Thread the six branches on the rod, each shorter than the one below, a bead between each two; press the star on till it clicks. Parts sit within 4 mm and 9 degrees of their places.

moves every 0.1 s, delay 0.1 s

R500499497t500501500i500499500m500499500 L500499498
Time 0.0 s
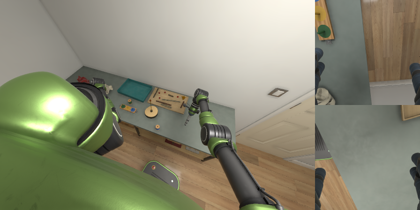C555 R565698362500600500553500585126t500425646i512574647m488574647e562616294 L376694387500600500447500415126t500575645i512426647m488426647e428636327

R499498500502498500500t500509500i500491500m500491500
R497497504504496501500t500512500i500488500m500488500
R495496510508491501500t500511500i500489500m500489500
R493496515511487502500t500510499i500490499m500490499
R491495520514483503500t500511500i500489500m500489500
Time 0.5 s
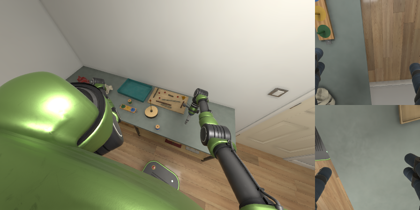C555 R564697364499600504548497587107t500437646i512561647m488561647e561617294 L375694387500600500447500415126t500575645i512426647m488426647e428636327

R490494523516481504500t500511500i500489500m500489500
R490494524516480505500t500512500i500488500m500488500
R490494524516479505500t500511500i500489500m500489500
R489493522515478505500t500511500i500489500m500489500
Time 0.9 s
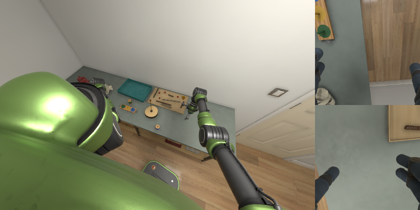C555 R560696373491597521528482594076t500453646i512546647m488546647e560617293 L376694387500600500447500415126t500575645i512426647m488426647e428636327

R489493521515477504500t500511500i500488500m500488500
R489492520515477504500t500512500i500488500m500488500
R489491518514477503500t500512500i500488500m500488500
R489490516513477503500t500512500i500488500m500488500
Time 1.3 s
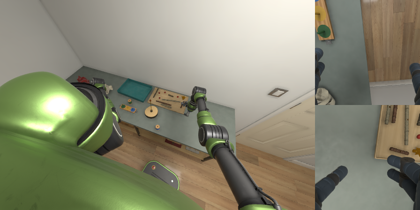C555 R557694379482593531509470595053t500464646i512534647m488534647e559617294 L376694387500600500447500415126t500575645i512426647m488426647e428636327

R488490515513477502500t500509500i500492500m500492500
R489490514513476502500t500509497i500493498m500493498
R489490512512476501500t500504500i500496500m500496500
R489490511512475501500t500508498i500494499m500494499
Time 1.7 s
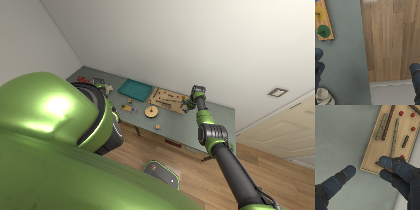C555 R553691385471588538487457589031t500476645i512524646m488524646e558616295 L376694387500600500447500415126t500575645i512426647m488426647e428636327

R489490510511475500500t500515495i500488497m500488497
R489490509511475500500t500503500i500498500m500498500
R490490508510475499500t500508498i500493498m500493498
R491490507510475499500t500492503i500505502m500505502
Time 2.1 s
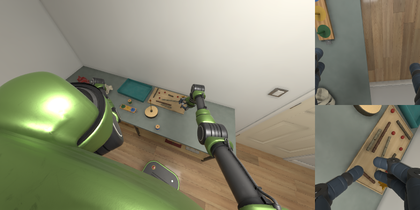C555 R549688389459583538462446575015t500485643i512517645m488517645e558615296 L376694387500600500447500415126t500575645i512426647m488426647e428636327

R491490506510475498500
R492490505510475498500
R492490504510475497500
R494491504510475497500t500498501
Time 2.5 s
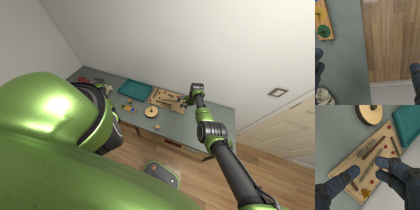C555 R546686391452580535445441559024t500479645i512521646m488521646e557613297 L376694387500600500447500415126t500575645i512426647m488426647e428636327

R494491503509475497500
R495492503508475496500
R496492502508475495500
R497492501508475495500
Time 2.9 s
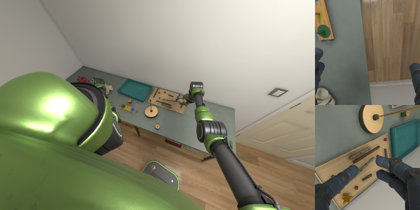C555 R544683393446579529430439537026t500477646i512521647m488521647e556611298 L376694387500600500447500415126t500575645i512426647m488426647e428636327

R498493500508475494500
R499493500508475494500
R499493500507475493500
R500494500507475493500
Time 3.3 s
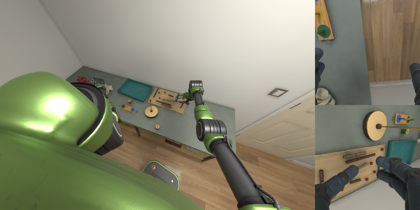C555 R544682393444580520420441511026t500477646i512521647m488521647e555611298 L376694387500600500447500415126t500575645i512426647m488426647e428636327

R501494500506475492500
R503494500506475492500
R504494500506475491500
R505494500506476491500
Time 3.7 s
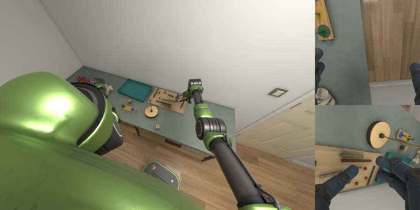C555 R544680394447584510416449482026t500477646i512521647m488521647e555609300 L376694387500600500447500415126t500575645i512426647m488426647e428636327

R506494500506476490500
R507494500505476490500
R508494500505476489500
R509494501505476489500
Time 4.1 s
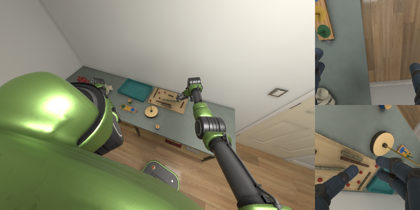C555 R546679395454589503418458461026t500477646i512521647m488521647e554608300 L376694387500600500447500415126t500575645i512426647m488426647e428636327

R510494502505476488500
R510493503504476488500
R511492503504476488500
R512492504504477487500
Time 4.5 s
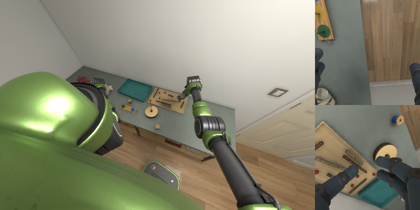C555 R549678396465594496427470439026t500477646i512521647m488521647e553607301 L376694387500600500447500415126t500575645i512426647m488426647e428636327

R512492504504477487500
R513491505504478486500
R514491505505478485500
R514491505505479486500
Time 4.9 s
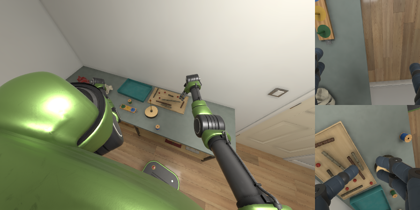C555 R554675398482598493442484420026t500477646i512521647m488521647e552606301 L376694387500600500447500415126t500575645i512426647m488426647e428636327

R513492504505480486500
R511492504504483489500
R509494502504488492500
R506496500503492495500
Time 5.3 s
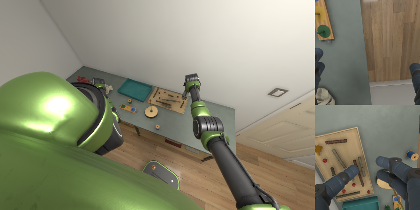C555 R557673400495600495456494410026t500477646i512521647m488521647e551609300 L376694387500600500447500415126t500575645i512426647m488426647e428636327

hold
hold
hold
R500499498
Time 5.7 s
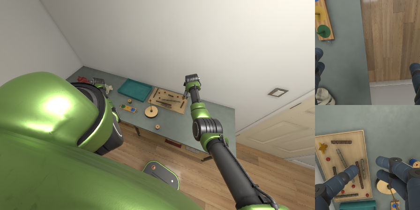C555 R558673400498600497461497408026t500477646i512521647m488521647e551611299 L376694387500600500447500415126t500575645i512426647m488426647e428636327

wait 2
R501499497
R502499497 B500500501
R504499495500501500500 B501500503
R506499494 B501500504
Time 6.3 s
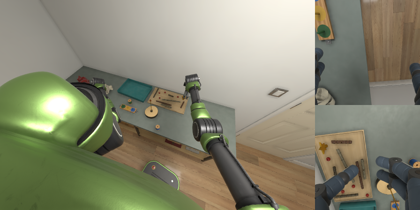C555 R559673400498600497460497408026t500477646i512521647m488521647e552611298 L376694387500600500447500415126t500575645i512426647m488426647e428636327

R508499493500502500500 B501500506
R510499492 L501499499 B501500507
R511498491500502500500 B502500508
R512498490500502500500 B502501509
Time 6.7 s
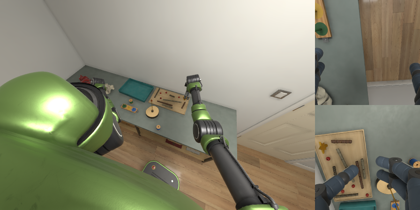C555 R561673399498600497459497409026t500477646i512521647m488521647e553613297 L376694387500600500447500415126t500575645i512426647m488426647e428636327

R514499489500503500500 B503501511
R516500487500503500500 B503501512
R518499486500504500500 B503500513
R520499484500504500500 B503500514
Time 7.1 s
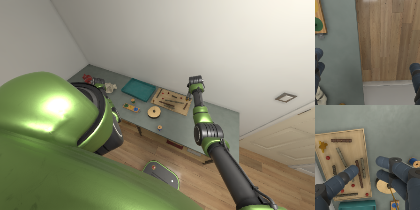C555 R566673395498600497456497410026t500477646i512521647m488521647e555617294 L376694387500600500447500415126t500575645i512426647m488426647e428636327

R521499482500504500500 B504500515
R523499481500504500500 B504501516
R524499481500504500500 B504501518
R525499480500505500500 L500499499 B504501519
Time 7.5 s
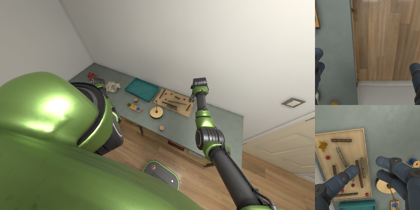C555 R572673391498600497452497412026t500477646i512521647m488521647e557622290 L376694388500600500447500415126t500575645i512426647m488426647e428636327

R525499478500505500500 B504501520
R527499476500506500500 B504501520
R528499475500506500500 B505500521
R528499473500506500500 B505500522
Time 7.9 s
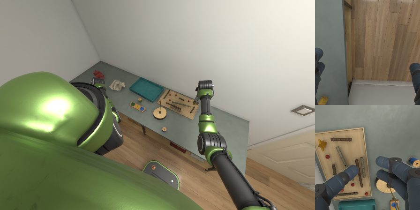C555 R580673384498600498447497415026t500477646i512521647m488521647e560627285 L376694387500600500447500415126t500575645i512426647m488426647e428636327

R530499473500506500500 B505501523
R529500472499506500500 B505501523
R529499471499506500500 B506501523
R529499470500506500500 B506501524
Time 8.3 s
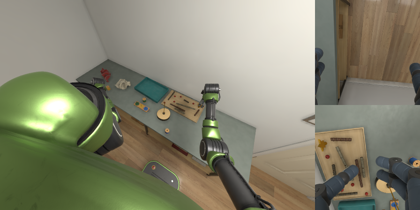C555 R590673375498600497441496419026t500477646i512521647m488521647e563632279 L376694388500600500447500415126t500575645i512426647m488426647e429636328

R530499468500507500500 B506501525
R530499467500507500500 B505501525
R529499465500507500500 B505501526
R529499464500507500500 B506501526
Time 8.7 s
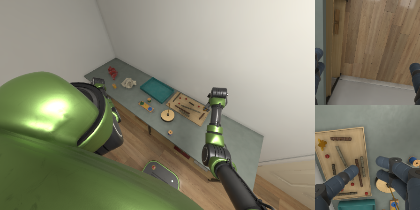C555 R599673366497600498435497424026t500477646i512521647m488521647e566636272 L375694388500600500447500415126t500575645i512426647m488426647e429636328

R528499464500507499500 B506501526
R528500464499507500500 B506501525
R528500464499507500500 B506501526
R527500463500507500500 B506501526
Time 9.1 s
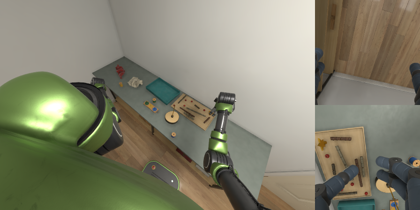C555 R607673357497600498431496428026t500477646i512521647m488521647e568640267 L376694388500600500447500415126t500575645i512426647m488426647e428635327

R526499463500507500500 B506501526
R525499462500507500500 B506501525
R524499462500506500500 B506501525
R524500463500506500500 B505501525
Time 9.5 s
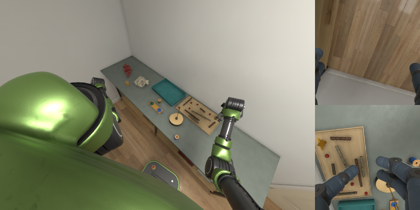C555 R615673344497600498425497434026t500477646i512521647m488521647e569644259 L375694388500600500447500415126t500575645i512426647m488426647e428635328

R523500463500506500500 B505501525
R521499463500507500500 B505501524
R520499463499507500500 B506501523
R519499464499506500500 B505501522
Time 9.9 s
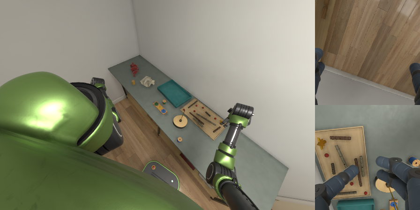C555 R622673334497600498421497439026t500477646i512521647m488521647e570647253 L376694388500600500447500415126t500575645i512426647m488426647e428635328

R518500465499506500500 B505501522
R517500465500506500500 B505501521
R516500466500506500500 B505500521
R515499467500505500500 B504500520
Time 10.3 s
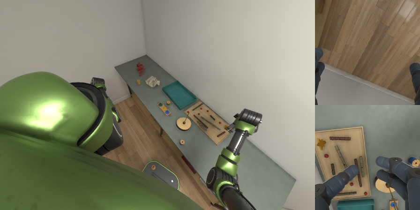C555 R626673325497600498417496444026t500477646i512521647m488521647e570649248 L375694388500600500447500415126t500575645i512426647m488426647e428635328

R514500468500505500500 B504501519
R513499470500505500500 B504501517
R511499472500505500500 B504501516
R510500474500504500500 B504500515
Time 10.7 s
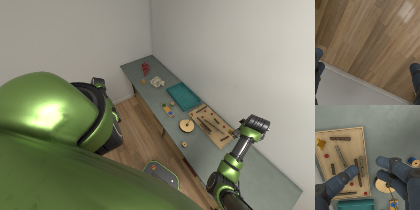C555 R631673315497600499414496449026t500477646i512521647m488521647e569650243 L375694388500600500447500415126t500575645i512426647m488426647e428635328

R510500475500504500500 B503500514
R509500477500503500500 B503500513
R508500477500503500500 B503501512
R507499480500503500500 B503501511
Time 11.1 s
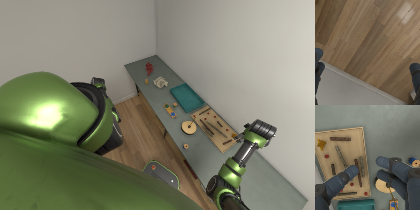C555 R633673308497600499412496452026t500477646i512521647m488521647e568651240 L375694388500600500447500415126t500575645i512426647m488426647e428635328

R506499482500503500500 B502500510
R505500485 B501500509
R505500486500502500500 B501500507
R504500488 B501500505
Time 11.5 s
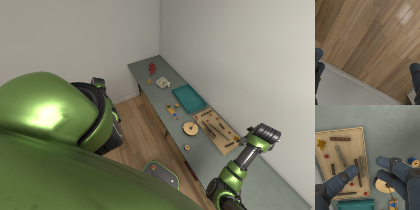C555 R635673304497600499411496454026t500477646i512521647m488521647e568652238 L375694388500600500447500415126t500575645i512426647m488426647e428635328

R503499490500502500500 B501500504
R502500493
B501500502
R501500497
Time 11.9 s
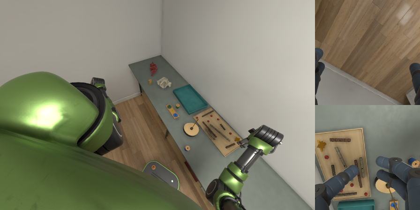C555 R635673302497600499411496455026t500477646i512521647m488521647e568652237 L375694388500600500447500415126t500575645i512426647m488426647e428635328

hold
hold
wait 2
R500501498 L500501498
R500506499e501506501 L500505499e500506501
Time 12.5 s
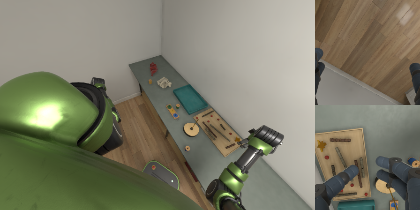C555 R635673302497600499411496455026t500477646i512521647m488521647e568652237 L375694388500600500447500415126t500575645i512426647m488426647e428635328

R500514499e501514501 L500512499e500513501
R500522499e501522501 L501520499e500522501
R501529499e500527500 L501528499e500526501
R501534498e499529499 L501533499e500528501
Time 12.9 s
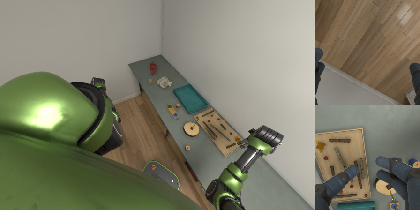C555 R635673302497600499411496455026t500477646i512521647m488521647e568653237 L375694388500600500447500415126t500575645i512426647m488426647e428636328

R500533498e499529499 L500533498e500529501
R500531498e500529500 L500531498e500529501
R500529498e500529500 L500529498e500529501
R500529498e500529501 L500529498e500529501
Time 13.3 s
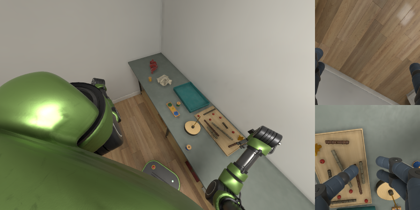C555 R635674302497600499411496455026t500477646i512521647m488521647e567653237 L375696388500600500447500415126t500575645i512426647m488426647e428636328

R500530498e500529501 L500528499e500529501
R500529499e501529501 L501528499e500529501
R500529499e501529501 L501528499e500529501
R501529499e501529501 L501528499e500529501
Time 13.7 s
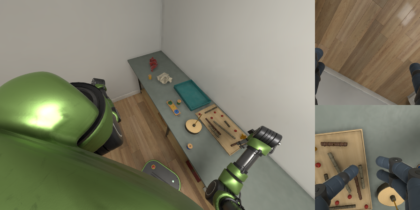C555 R635674302497600499411496455026t500477646i512521647m488521647e567652237 L375696388500600500447500415126t500575645i512426647m488426647e428635328

R501529499e501529501 L500528498e500529501
R501528498e501529501 L500527498e500529501
R500528498e501529501 L500527498e500529501
R500526498e501529501 L500526499e500529501
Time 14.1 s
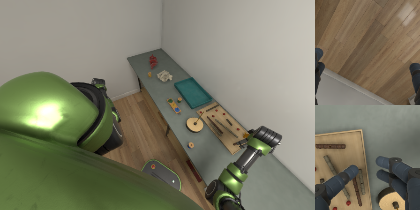C555 R636674302497600499411496455026t500477646i512521647m488521647e567652237 L375696388500600500447500415126t500575645i512426647m488426647e428635328

R500522499e502529503 L500522499e500529501
R500516499e502521503 L500515499e500522501
hold
hold
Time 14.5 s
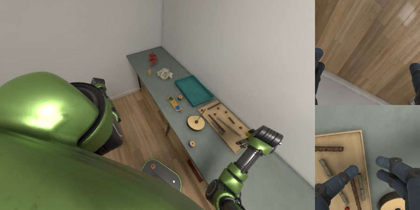C555 R635673302497600499411496455026t500477646i512521647m488521647e568652237 L375694388500600500447500415126t500575645i512426647m488426647e428635328

hold
hold
R505499505500499500500
R510497514500498500500
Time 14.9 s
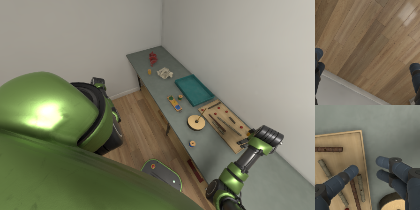C555 R636673302497600499411496455026t500477646i512521647m488521647e568652238 L375694388500600500447500415126t500575645i512426647m488426647e428635328

R518496527500496500500 L501499499
R525496537500494500500
R531500545500493500500
R533504550500493500500
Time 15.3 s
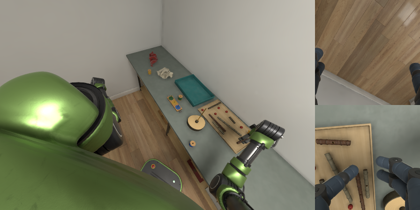C555 R642672312496600498413496451026t500477646i512521647m488521647e575648246 L376694388500600500447500415126t500575645i512426647m488426647e428635328

R534512552501493500500
R533518550501493499500
R530523544501493499500
R525525537501494499500
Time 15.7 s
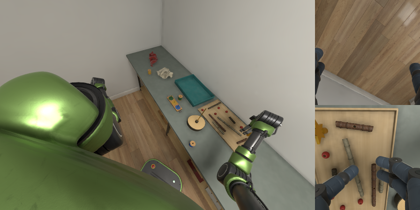C555 R652676328497600497417496444026t500477646i512521647m488521647e584641256 L375694388500600500447500415126t500575645i512426647m488426647e427635328

R518522527
R512518517501497500500
R506511509
hold
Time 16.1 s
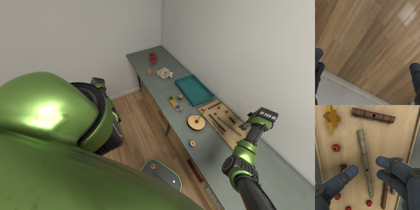C555 R657683335496600498419496441026t500477646i512521647m488521647e588636261 L375694388500600500447500415126t500575645i512426647m488426647e427635328

hold
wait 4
R501499498
R501499497
hold
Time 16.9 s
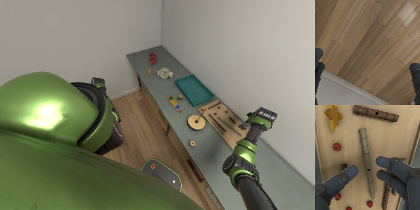C555 R657683336497600498419496441026t500477646i512521647m488521647e588636261 L375694388500600500447500415126t500575645i512426647m488426647e427635328

hold
hold
hold
R501507499
R501516498
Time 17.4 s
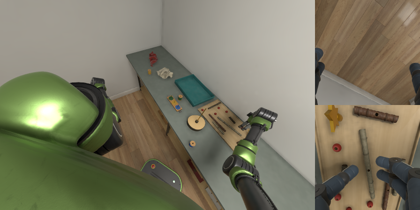C555 R657683335497600498419496441026t500477646i512521647m488521647e588636261 L375694388500600500447500415126t500575645i512426647m488426647e427635328

R501529498
R501537498
R501538498
R501533498
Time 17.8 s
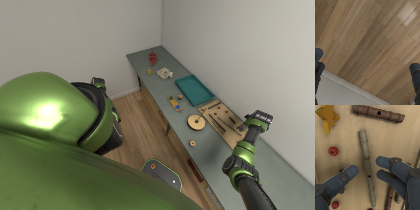C555 R657694335497600498420496441026t500477646i512521647m488521647e588637261 L375694388500600500447500415126t500575645i512426647m488426647e427635328

R501521498
hold
R500504499
hold
